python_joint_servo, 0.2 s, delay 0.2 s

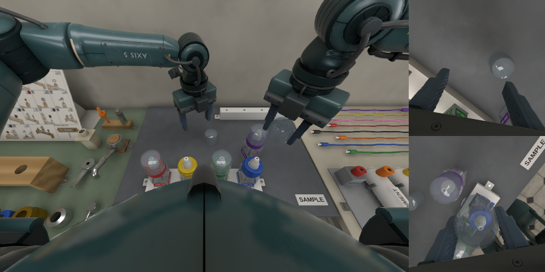R joints 114 52 -94 131 -69 92 -56, 317 -172 226, 1 -1 -100, -70 -71 0, 50. L joints 101 19 -101 97 -81 81 -72, 433 25 139, 0 0 -100, 52 -86 0, 75. Torso joints 360. Base. Head 0 52. Camera 104 0 481, 62 0 -79, 0 -100 0
right.servo_j([1.985, 0.908, -1.634, 2.286, -1.213, 1.610, -0.984])
right.gripper.move(0.050)
left.servo_j([1.760, 0.326, -1.761, 1.695, -1.410, 1.421, -1.260])
left.gripper.move(0.075)
torso.move(0.360)
base.move(0.000, 0.000, 0.000)
head.move(-0.001, 0.906)

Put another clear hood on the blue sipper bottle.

right.servo_j([1.929, 0.766, -1.663, 2.394, -1.277, 1.493, -0.755])
right.gripper.move(0.047)
left.servo_j([1.665, 0.140, -1.804, 1.460, -1.460, 1.358, -1.080])
head.move(-0.003, 0.905)
